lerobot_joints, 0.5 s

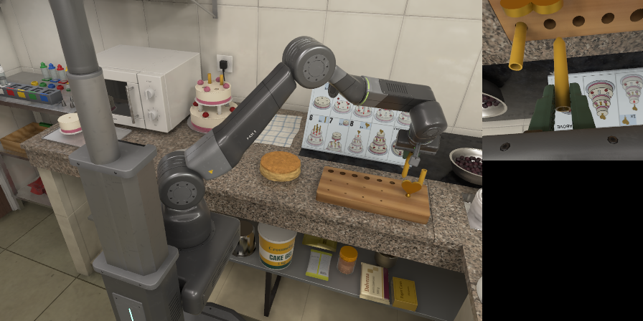R joints 57 55 48 33 61 -69, 505 -581 144, 57 0 -82, 0 100 0, 15. Torso joints 484. Base. Camera -577 -417 743, 78 30 -54, 35 -94 -1
{"j1.pos": 56.5, "j2.pos": 55.0, "j3.pos": 47.7, "j4.pos": 33.2, "j5.pos": 60.5, "j6.pos": -68.9, "grip.pos": 14, "t1.pos": 484.3, "forward.pos": 0.0, "left.pos": 0.0, "turn_left.pos": 0.0}

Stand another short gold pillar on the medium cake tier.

{"j1.pos": 47.3, "j2.pos": 41.7, "j3.pos": 65.5, "j4.pos": 32.7, "j5.pos": 52.8, "j6.pos": -64.1, "grip.pos": 10, "t1.pos": 484.3, "forward.pos": 0.0, "left.pos": 0.0, "turn_left.pos": 0.0}
